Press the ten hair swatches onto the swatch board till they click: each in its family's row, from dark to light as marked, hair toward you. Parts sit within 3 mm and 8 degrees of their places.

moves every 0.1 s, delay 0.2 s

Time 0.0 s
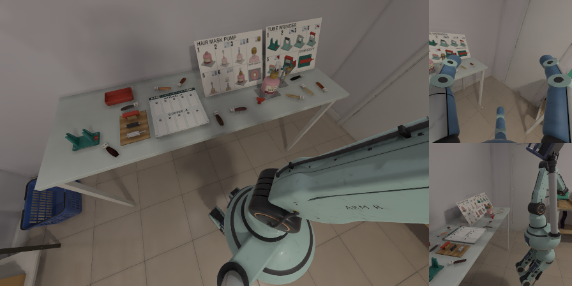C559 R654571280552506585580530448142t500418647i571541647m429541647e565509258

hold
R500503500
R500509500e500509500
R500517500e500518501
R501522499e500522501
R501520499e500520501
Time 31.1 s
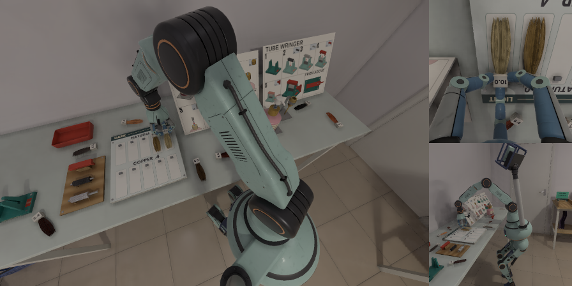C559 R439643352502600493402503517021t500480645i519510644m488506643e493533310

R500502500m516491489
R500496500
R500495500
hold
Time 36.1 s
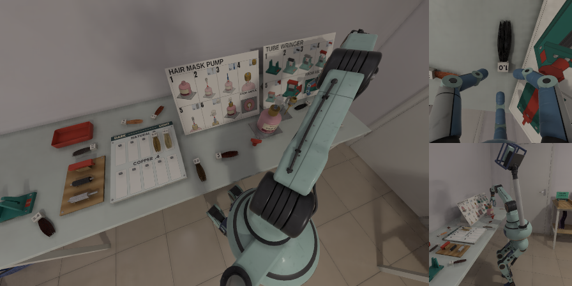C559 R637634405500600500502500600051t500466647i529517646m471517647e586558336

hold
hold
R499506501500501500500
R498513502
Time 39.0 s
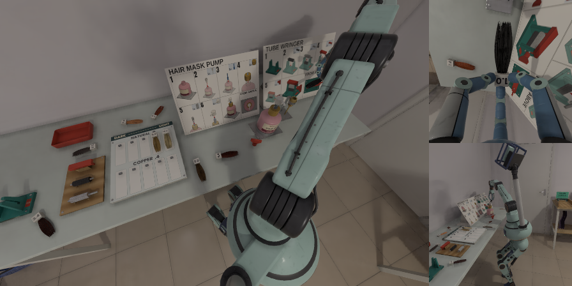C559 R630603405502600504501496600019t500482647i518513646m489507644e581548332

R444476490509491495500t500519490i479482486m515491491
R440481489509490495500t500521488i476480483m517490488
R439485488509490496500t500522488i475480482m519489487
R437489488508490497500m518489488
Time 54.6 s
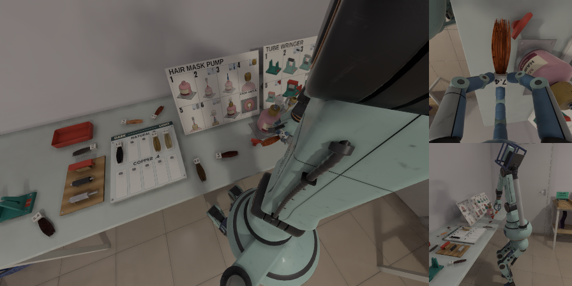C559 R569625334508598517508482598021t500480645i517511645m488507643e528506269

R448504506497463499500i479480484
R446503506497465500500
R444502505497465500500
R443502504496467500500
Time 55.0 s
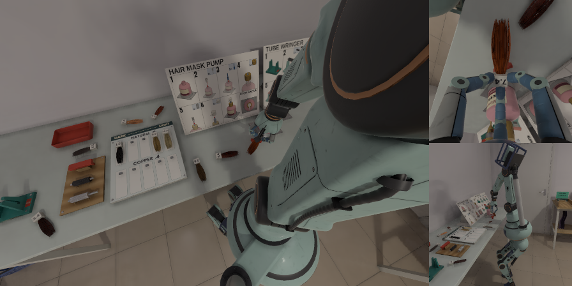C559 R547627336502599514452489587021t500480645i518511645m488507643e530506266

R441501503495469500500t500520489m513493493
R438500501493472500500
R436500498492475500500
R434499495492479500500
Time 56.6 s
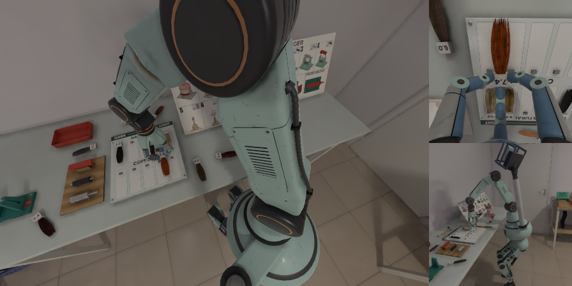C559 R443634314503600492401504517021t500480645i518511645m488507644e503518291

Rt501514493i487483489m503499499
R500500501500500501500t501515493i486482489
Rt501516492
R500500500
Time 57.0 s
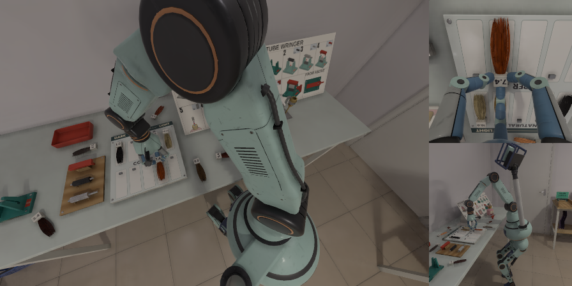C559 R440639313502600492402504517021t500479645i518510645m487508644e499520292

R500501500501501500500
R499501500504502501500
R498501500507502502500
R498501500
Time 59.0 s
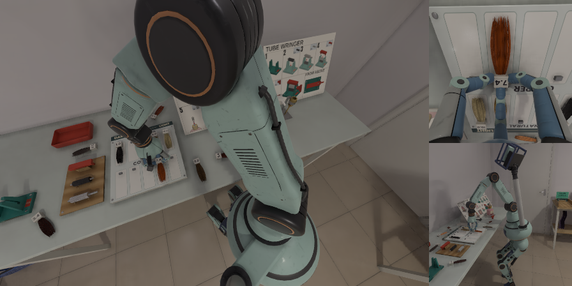C559 R439642313500600499402500519020t500480645i517512645m488507643e498520291

hold
Rt500509496i488492494m509494494
R500495500t500501500i499500500m500501500
R500490500t500498500i502501500m498501500
R500484500t500497499i503502499m497502500
R500473500500500501500t500490499i510505500m487507501
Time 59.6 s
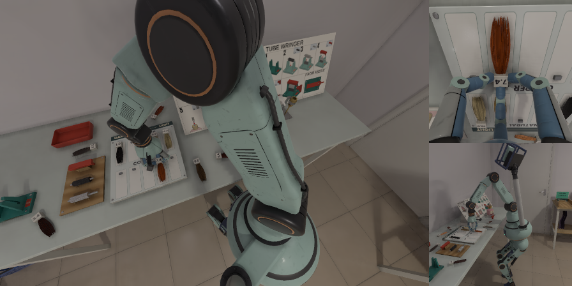C559 R439642313500600500402500519022t500479646i518512645m488507644e499520291

R500463500501500503500t500489501i509504501m486508502
R501456499504500509500i508503501m488507502
R503457499507500514500t500496501i504501501m493504501
R503473498509500517500m496502501
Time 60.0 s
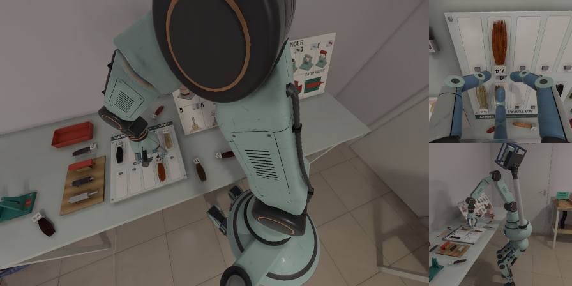C559 R439630313497600500402497519040t500470645i525516645m478513645e506516287

R502491499509500519500i502500501
R502500499509500518500
R502501499507500515500
R501500498505500510500
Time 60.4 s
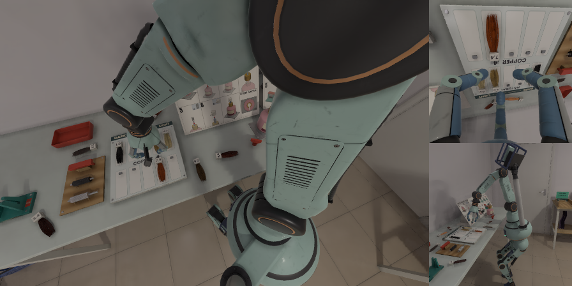C559 R439618313473595513406471517051t500467646i529517646m471517646e522508280

R501500499503500506500
hold
hold
hold
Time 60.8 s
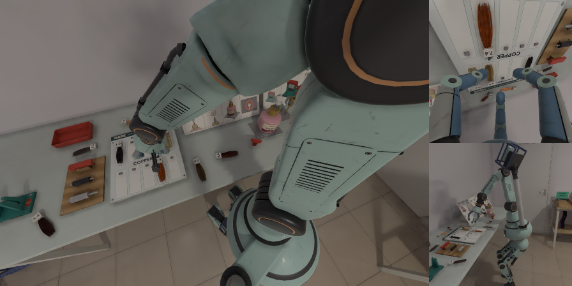C559 R439618313457588520412454515051t500466646i529517647m471517646e529507277

B500501500
B501503500
B502506500
B502510500
B503514500
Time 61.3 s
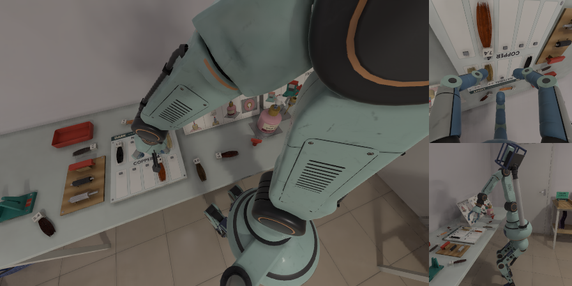C559 R439618313457588520413454514051t500466646i529517647m471517646e528507277

B504517500
B504519499
B505522499
B506525500
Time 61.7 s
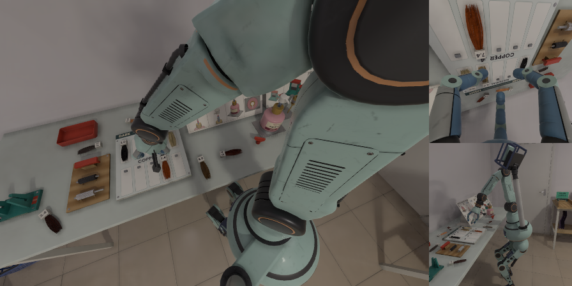C559 R439618313457588520413454514051t500466646i529517647m471517646e528507277

B506527500
B507530499
B507532499
B507534500
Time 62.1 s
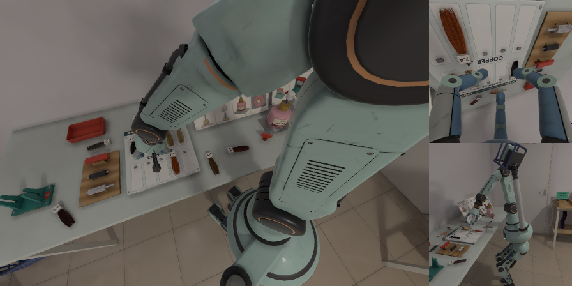C559 R439618313457588520412454515051t500466646i529517647m471517646e529507277

B508535500
B509537499
B509538499
B508538500
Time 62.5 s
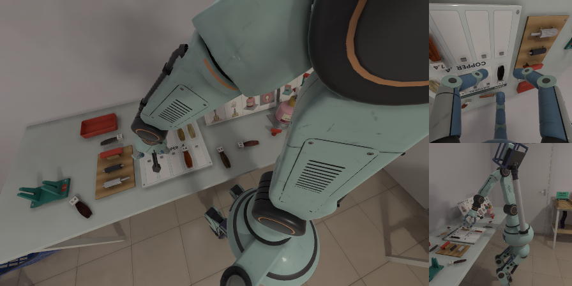C559 R439618313457588520412454514051t500466646i529517647m471517646e529507277

B508538500
B509538499
B509538499
B509538499
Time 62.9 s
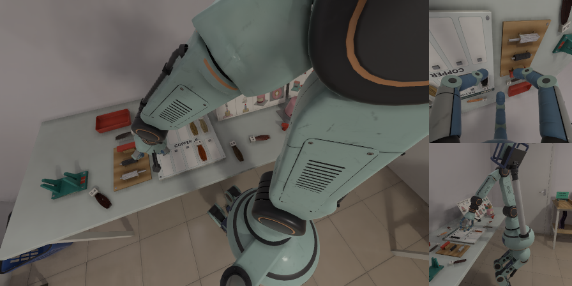C559 R439618313457588520412454514051t500466646i529517647m471517646e528507277

B508538500
B508536500
B508535499
B507532499
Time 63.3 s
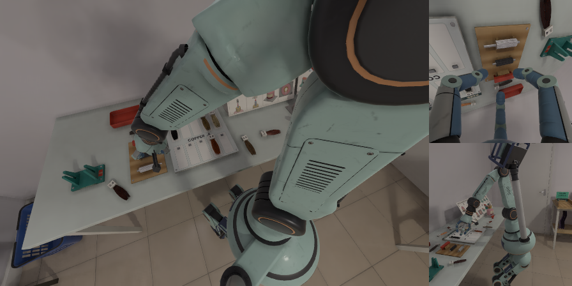C559 R439618313457588520412454514051t500466646i529517647m471517646e529507277

B507531500
B507529500
B506526499
B505523499
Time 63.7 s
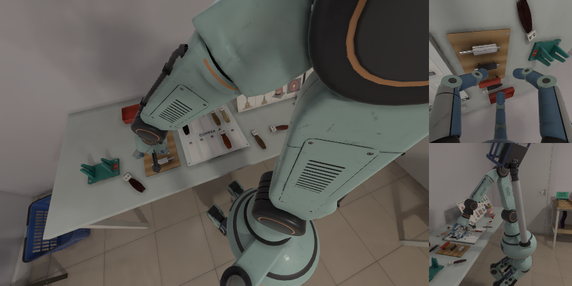C559 R439618313457588520412454515051t500466646i529517647m471517646e529507277

B504521500
B504518500
B504515500
B503512500
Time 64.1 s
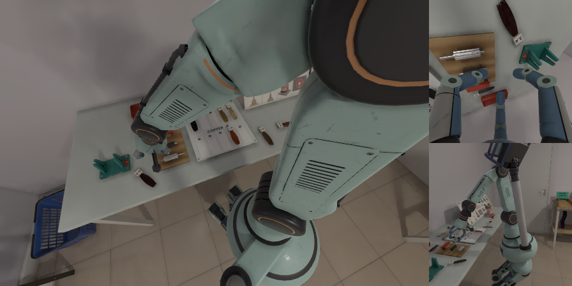C559 R439618313457588520412454514051t500466646i529517647m471517646e529507277

B502508500
B501504500
hold
hold
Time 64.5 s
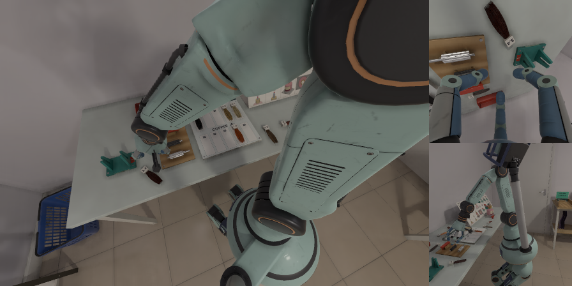C559 R440618313457588521412454514051t500466646i529517647m471517646e529507278

hold
hold
R497500499500497498500
R493500497500493495500
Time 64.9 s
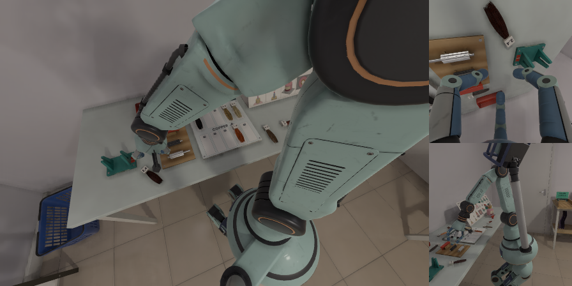C559 R439618313457588520412454514051t500466646i529517647m471517646e529507277

R485500493501484491500
R478501489501476487500
R472507486499470483500
R471516486497468481500
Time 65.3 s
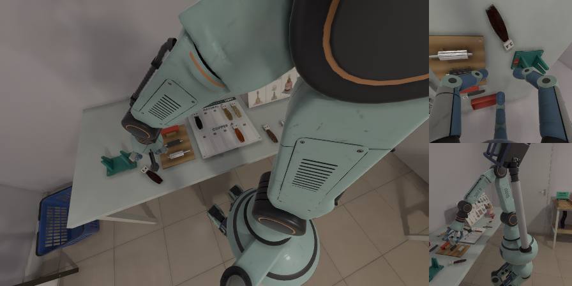C559 R436618311461591516408461503051t500466646i529517647m471517646e525508279

R477529490495474484500
R487538494494485489500
R495532497496493494500
R499521499
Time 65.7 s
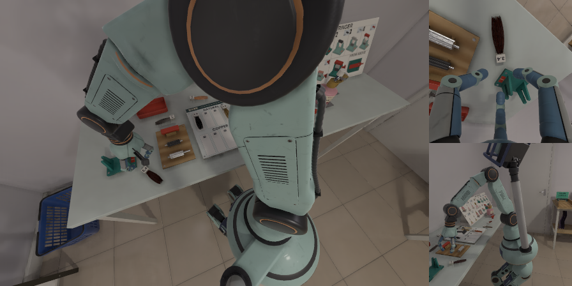C559 R426625305483598500409484463051t500466646i529517647m471517646e506515285

R501509500500499500500
R501503500
hold
hold
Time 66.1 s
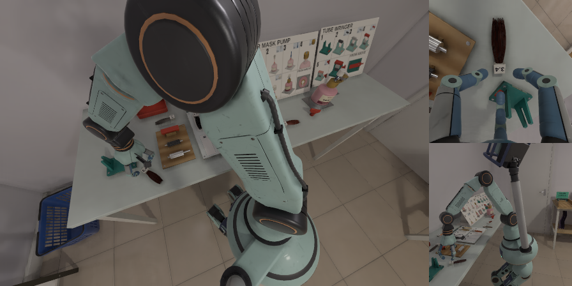C559 R424635304489599495410488457051t500466646i530517647m471517646e497520288

R500505499
R500512499
R500517499500499500500
R500519499
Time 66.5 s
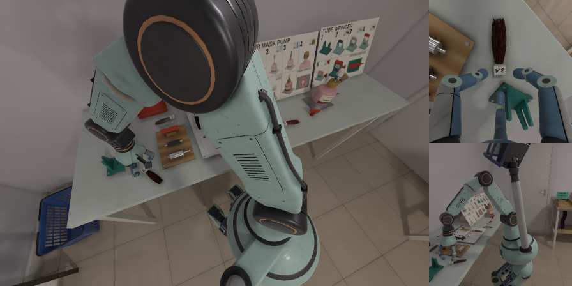C559 R424637304488599496411488457051t500466646i530517647m471517646e497520288

R500517500
R500511500
R500506500
hold
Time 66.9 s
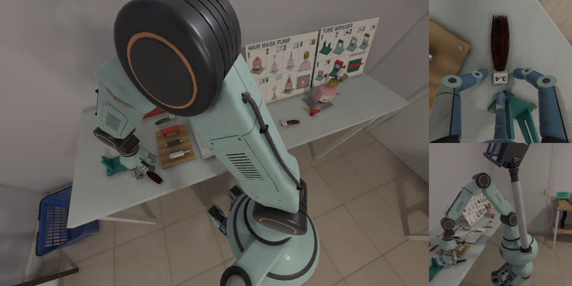C559 R424645304489599495411488456051t500466646i530517647m471517646e493523289

hold
hold
Rt500511500i489494500m510494500
R500501500t500512500
R500500500t500512500i489494500m510494500
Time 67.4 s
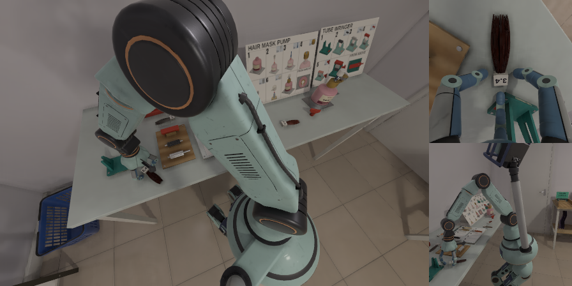C559 R424646304488599495411488456051t500467646i529517647m471517646e492524290

Rt500508500i493496500m507496500
R500499500t500505498i492495496m507496497
R500498500t500512493i483489489m515491491
R500492500t500519489i475483482m522487485
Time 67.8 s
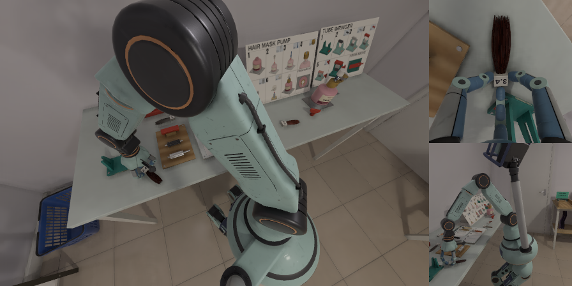C559 R424646304488599495411488456027t500479647i519512648m482510647e492524290

R500484500t500520489i478483484m519489487
R500469500t500514493i486487491m510495494
R503458502500501500500t500513494i487487492m509496496
R521463513502506504500
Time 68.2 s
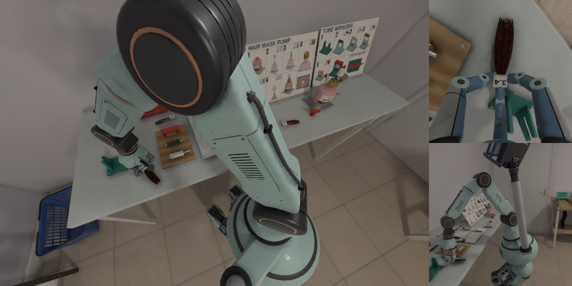C559 R424640304488599495411488456020t500479646i516512645m488506643e494522289

R540475525504511507500t500515493i485485490m512495494
R552486532505515507500t500514494i486486491m510495495
R556495535505517506500t500515493i485484490m512494494
R557500536504517503500t500518491i482483488m514493492
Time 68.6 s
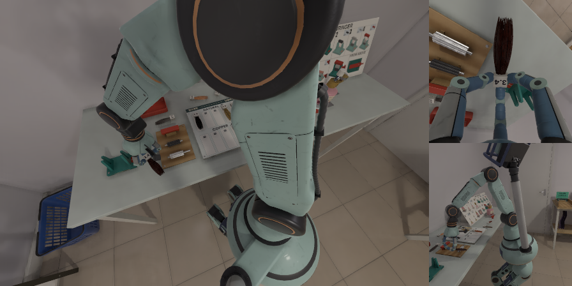C559 R436626311481598501408482466021t500479646i516511645m487507643e509513285

R556500536502516500500t500520489i480482485m516492490
R556500537498516497500
R556501538494516495500t500520490i479482485m514492491
R555502538491516493500i479481485
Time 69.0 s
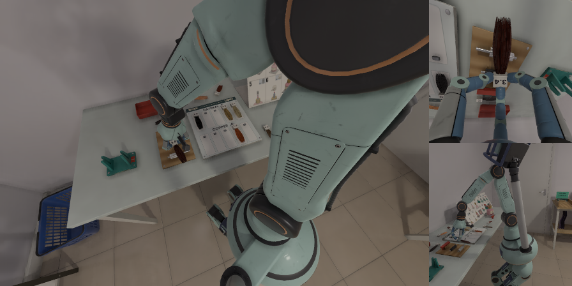C559 R460625328478597510403479489020t500479645i517511645m489507643e525508281

R553506536488515492500
R538519526490511493500
R521531515494506496500
R510529507i480480485
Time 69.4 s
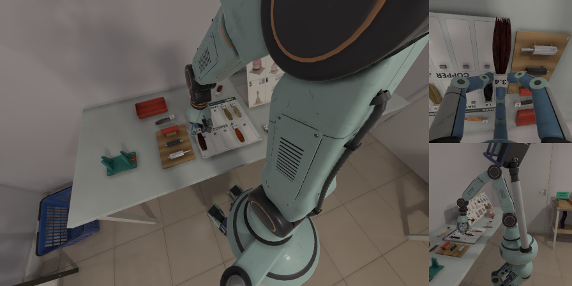C559 R483627343487599499402487514020t500479645i517511645m489507643e526509285

R503520502
R501510500500500499500t500517491i483481487m511494494
R500503500t500514494i487484491m506497498
hold
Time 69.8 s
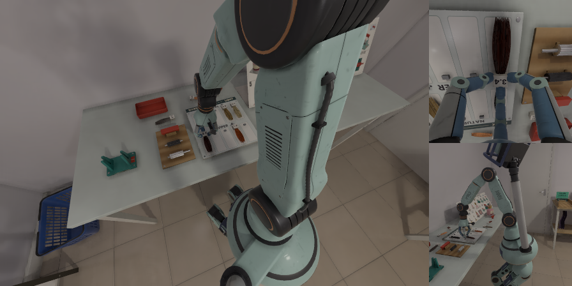C559 R487638345490599495402491517020t500479646i517510645m489507643e521513295

Rt500515493
R500500500500500499500
R499502501499499496500
R498504502499497494500m505496496
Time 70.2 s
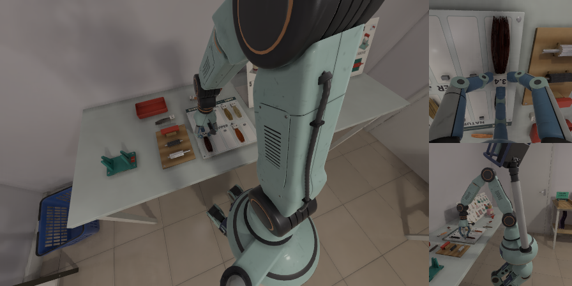C559 R487638346490599495402491517021t500479646i518510646m488507644e521513295

R498506502499498496500
R499506501
R500506500
R500506500i487484490m504497498
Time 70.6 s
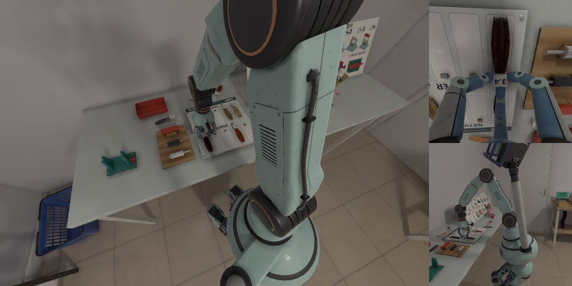C559 R487640346496600494401497515021t500479646i518510646m488507643e519514298

R500508500
R500510500
R500511500t500517492i485483490m505496498
R500512500t500519491i483482488m507495497
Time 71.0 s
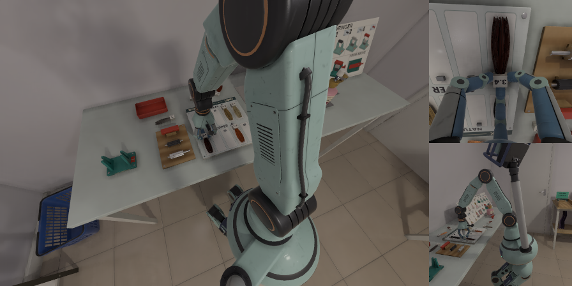C559 R487643346496600494401497515021t500479646i518510645m488507642e517516300

Rt500518492i477487487m515491491
R499509500t500518492i476486486m516490490
R499503500
R499497500
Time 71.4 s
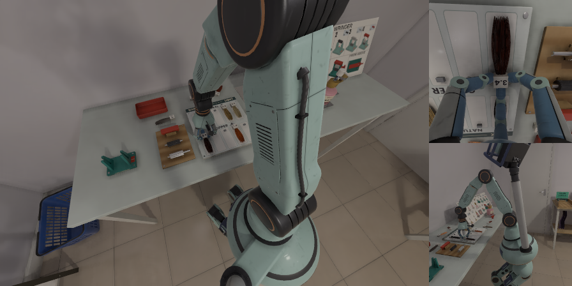C559 R487643347497600494401498515020t500480645i518511645m489507642e517516301

R500496500
hold
R499498500500500500500
hold
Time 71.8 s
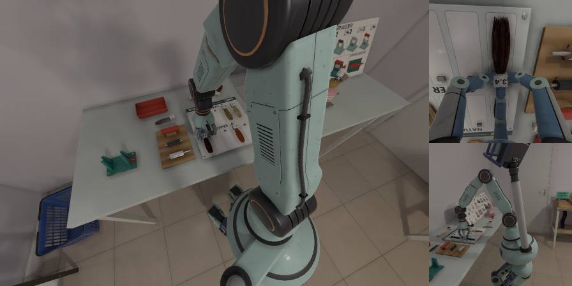C559 R487643346497600494401498515020t500479645i517511645m489507643e518516299

hold
R500497500t500515493i482489490m512493492
R500496500t500505498i494496497m504498498
R500491500t500499500i501500500m499500500
R499484500502502501500t500497500i502501500m497501500
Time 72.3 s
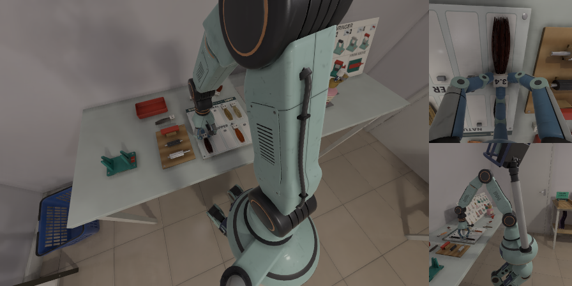C559 R487642346497600493401498515021t500479646i517511646m489507643e517516299

R498474498508508504500t500496500i504502500m496502500
R495469496513515507500t500490500i510505500m486508502
R490471498516524511500t500491501i510505501m486508503
R484478503516531515500t500493501m488507503
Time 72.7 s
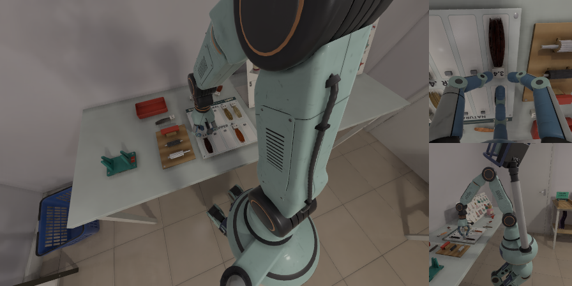C559 R486634346493600502403492523027t500475646i520513646m486508643e521512293

R478487510509535515500
R471494517500537515500m496502501
R466499524495535513500t500499500i501500500
R463501528494533512500
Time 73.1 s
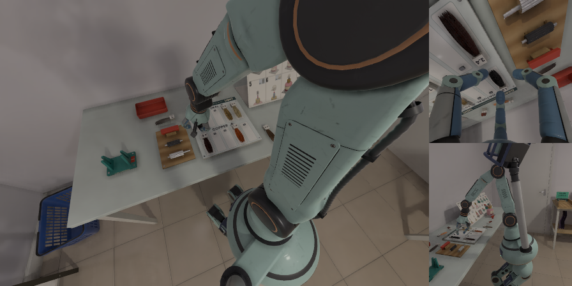C559 R477625349480594526428468561049t500467647i528517646m472516646e528508281

R461503532492532510500
R461504534491529507500
R462508535489526502500
R464511534487524499500
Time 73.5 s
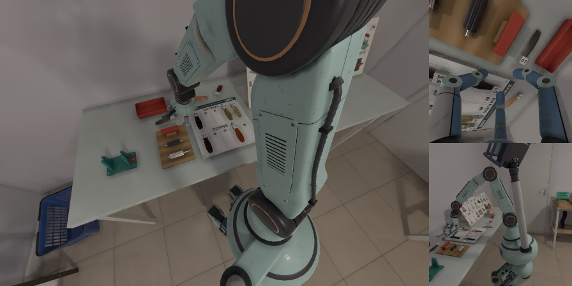C559 R461626362478594526472469591051t500466647i529517647m471516647e519512291

R469514530489520497500
R477515523491514496500
R486514514495508497500
R493513507498504499500
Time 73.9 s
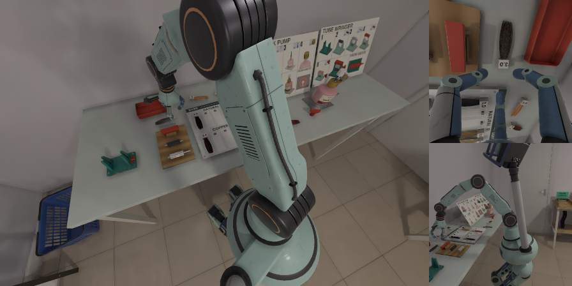C559 R447631375488598514503486599051t500466647i529517647m471516647e505525307

R498508502499502500500
hold
hold
hold
